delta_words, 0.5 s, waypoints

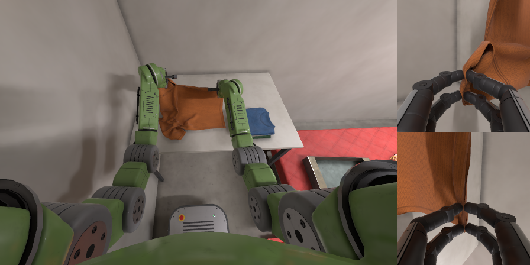R 133 598 681, -4 64 77, -4 -77 64, 1, tips 18 -9 144, 18 8 144, -18 9 145, -18 -7 144. L -194 514 664, -4 64 77, 3 77 -64, 0, tips 19 8 144, 18 -7 144, -18 -9 146, -18 7 144. Base. Head -3 58. Camera 775, 0 85 53, 100 0 0

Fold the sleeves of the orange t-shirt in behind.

R right 2 near 30 tipaway 0 close 1t500518490i500474484m500472484r500526484 L right 2 down 1 near 28 tipaway 0 open 1t500482490i500527484m500529482r500473484 B527500501
